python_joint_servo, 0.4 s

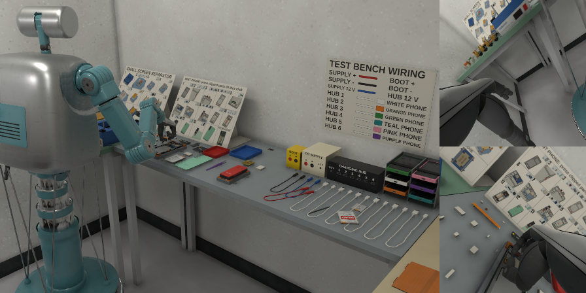R joints 13 26 -15 121 5 -88 39, 464 -267 831, 0 0 -100, 97 -26 0, 1, tips 18 35 106, 18 59 108, 6 44 69. L joints -66 -9 23 128 60 -29 -56, 80 305 720, 0 0 -100, -100 -1 0, 96, tips 15 12 123, 21 -106 124, 4 -106 125. Torso joints 296. Base. Camera -1157 -1361 1543, 83 42 -36, 45 -89 -1
right.servo_j([0.232, 0.457, -0.269, 2.113, 0.092, -1.530, 0.672])
right.gripper.move(0.001)
right.move_thumb(0.018, 0.035, 0.106)
right.move_index(0.018, 0.059, 0.108)
right.move_middle(0.006, 0.044, 0.069)
left.servo_j([-1.156, -0.163, 0.407, 2.242, 1.040, -0.506, -0.972])
left.gripper.move(0.096)
left.move_thumb(0.015, 0.012, 0.123)
left.move_index(0.021, -0.106, 0.124)
left.move_middle(0.004, -0.106, 0.125)
torso.move(0.296)
base.move(0.000, 0.000, 0.000)

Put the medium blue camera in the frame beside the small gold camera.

right.servo_j([0.254, 0.459, -0.261, 2.140, 0.108, -1.577, 0.665])
right.move_index(0.018, 0.060, 0.108)
right.move_middle(0.006, 0.044, 0.074)
